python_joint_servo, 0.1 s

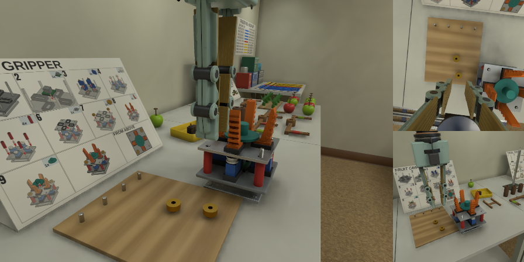R joints 18 40 107 0 33 7, 742 -228 184, -1 0 -100, -42 -91 0, 34. Torso joints 158. Base. Camera 758 120 278, 3 -95 -31, -100 -3 2
arm.servo_j([0.309, 0.705, 1.859, -0.001, 0.584, 0.130])
arm.gripper.move(0.034)
torso.move(0.158)
base.move(0.000, 0.000, 0.000)

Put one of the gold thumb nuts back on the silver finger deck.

arm.servo_j([0.309, 0.753, 1.873, -0.002, 0.518, 0.131])
